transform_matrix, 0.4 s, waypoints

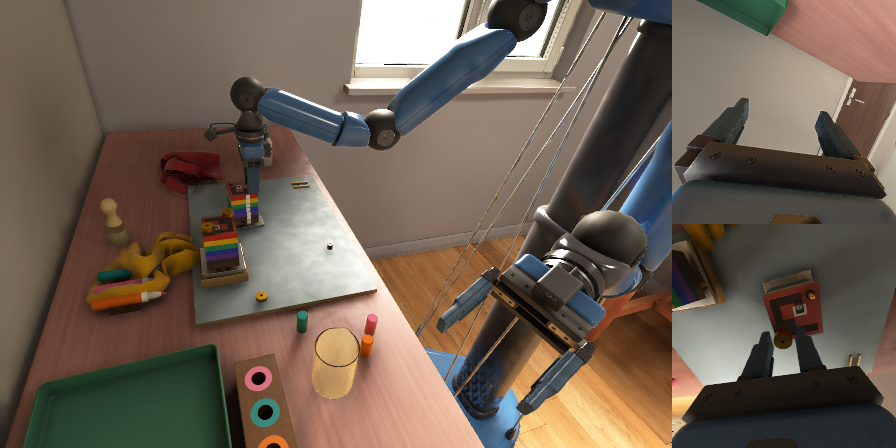R 626 -335 137, 0 0 -100, 1 -100 0, 33. L 489 343 307, 91 28 -31, -33 93 -13, 94. Base. Camera 740 496 626, -32 -74 -59, -94 33 9
right matrix: 1.000 0.007 -0.001 0.626 0.007 -1.000 0.000 -0.335 -0.001 0.000 -1.000 0.137; gripper: 0.033
left matrix: -0.249 -0.335 0.909 0.489 -0.222 0.933 0.283 0.343 -0.943 -0.131 -0.307 0.307; gripper: 0.094
base: 0.000 0.000 0.000

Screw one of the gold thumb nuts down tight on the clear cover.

right matrix: 0.902 0.431 -0.001 0.627 0.431 -0.902 0.000 -0.335 -0.001 0.000 -1.000 0.139
